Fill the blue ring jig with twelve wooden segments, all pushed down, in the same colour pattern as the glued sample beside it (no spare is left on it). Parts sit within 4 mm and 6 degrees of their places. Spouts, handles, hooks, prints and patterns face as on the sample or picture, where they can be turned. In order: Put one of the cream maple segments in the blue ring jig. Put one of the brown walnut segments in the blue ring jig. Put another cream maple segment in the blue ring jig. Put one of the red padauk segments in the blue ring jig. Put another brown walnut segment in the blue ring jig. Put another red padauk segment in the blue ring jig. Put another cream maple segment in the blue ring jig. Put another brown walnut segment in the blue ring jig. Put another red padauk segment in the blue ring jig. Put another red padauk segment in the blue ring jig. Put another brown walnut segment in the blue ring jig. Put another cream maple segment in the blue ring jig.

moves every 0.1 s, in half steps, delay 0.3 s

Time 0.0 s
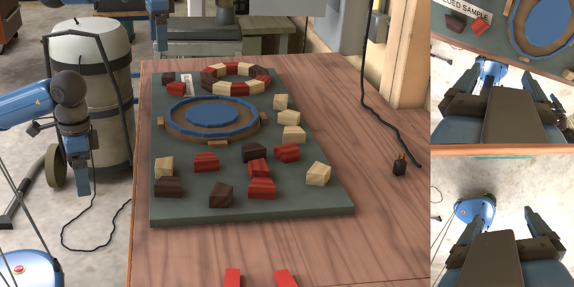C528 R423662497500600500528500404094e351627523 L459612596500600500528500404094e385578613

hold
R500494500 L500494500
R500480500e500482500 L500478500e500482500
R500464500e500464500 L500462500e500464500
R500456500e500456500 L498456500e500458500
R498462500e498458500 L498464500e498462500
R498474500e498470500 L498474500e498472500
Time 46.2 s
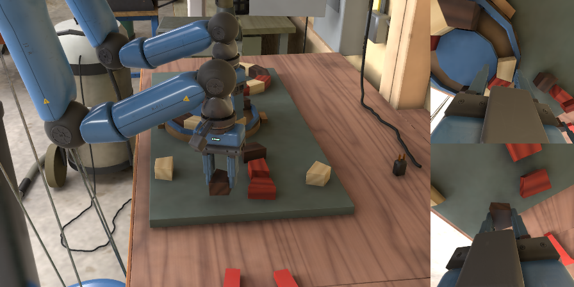C528 R503647477507600500596494474038e424617482 L508645556509599506553500415057e431610578

R469500599504488501500 L457500577502532500500
R470502597504488501500 L457502577504534499500
R470500597506490501500 L457502577506534499500
R469500599507490503500 L454500575504534499500
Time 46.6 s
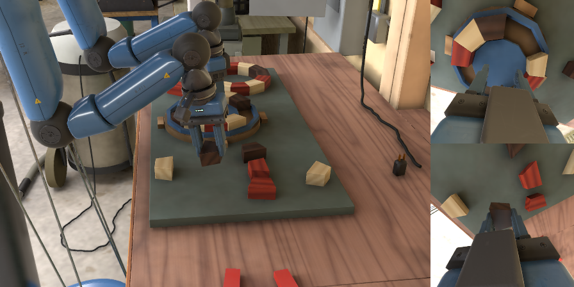C528 R497639494516599503597485482038e417618485 L498643573509599505530502404057e420615585

R469500599505488503500 L453500577504534499500
R469500599503488504500 L455500577506534501500
R469500599503490504500 L457500577506534501500
R471500599503490504500 L457500577505534503500
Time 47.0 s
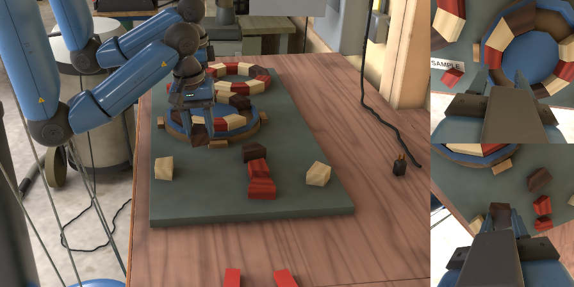C528 R490640516515599507598486490038e415619487 L488643590512599504504504400057e408618590

R470502597503488504500 L457502577505534503500
R470500597501488504500 L458506572505532503500
R470500597499490504500 L461510566505530505500
R472500594499490504500 L470514550503522508500
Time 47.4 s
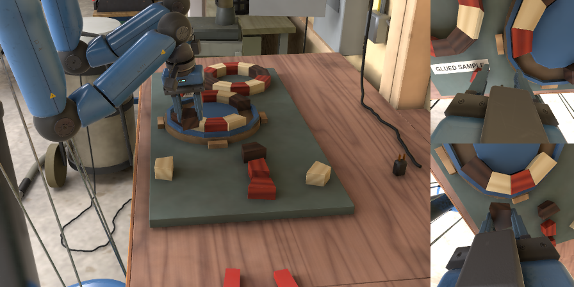C528 R483640538512599510599488498038e417618491 L478643607512599504478507403057e400619592

R475502586497490505500 L482514534501514506500
R479504567496492503500 L491510518501510504500
R486504545496496503500 L495506507
R492502526498498502500
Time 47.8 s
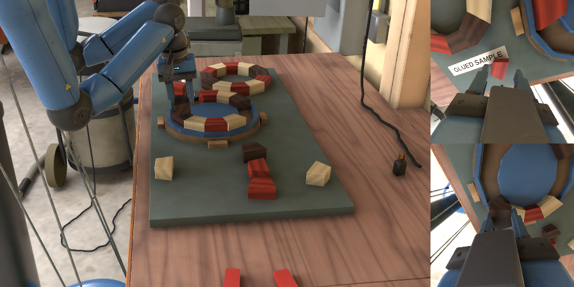C528 R477640559508599510599491506038e422616500 L470645621510599504457508410057e396619592

R496500511
R498502502500500502500
R500504500498500502500
R500504500
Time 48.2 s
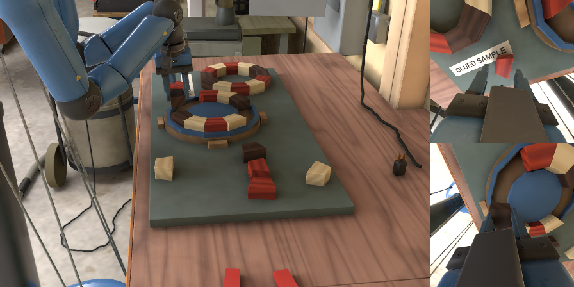C528 R473641570506600507599493511038e425614508 L469647624508600504453507412057e396619592

hold
hold
hold
R502512498494500503500 L500514500497500507500
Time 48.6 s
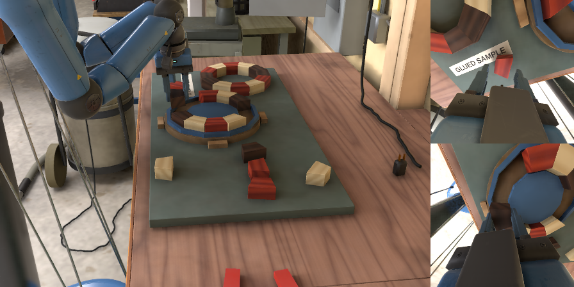C528 R473641570505600506599494511038e425614508 L469647624508600504453507412057e396619592

R501526496489500508500 L498530500494498511500
R501528494491500508500 L498536500494498511500
R503526493495500505500 L500536502497500509500
R501528496 L500526500499500504500
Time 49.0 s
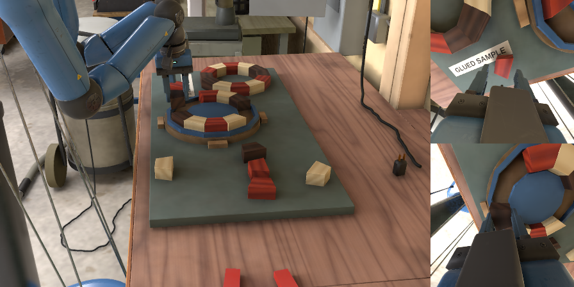C528 R473643570504600505599496511038e425613509 L469648624506600503453506412057e397619592

R500528498 L500516498
R498530500
R500528500
R500514500
